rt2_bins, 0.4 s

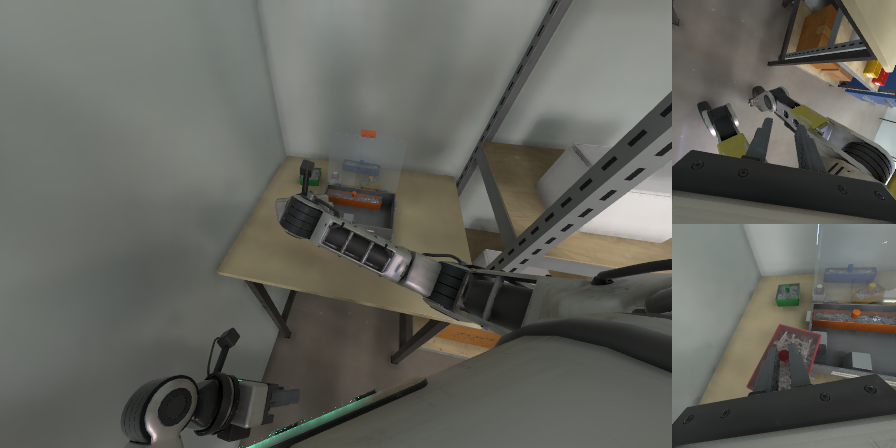R 536 -73 926, 78 -13 -61, -16 -99 0, 14. L 163 60 816, -9 -56 -82, -37 -75 55, 32. Base. Head -18 50. Camera 113 -24 1339, 61 -20 -77, -31 -95 0

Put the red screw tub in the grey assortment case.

0 118 52 128 129 128 149 255 128 128 128 128 128 128 180 128 128 128 128 128
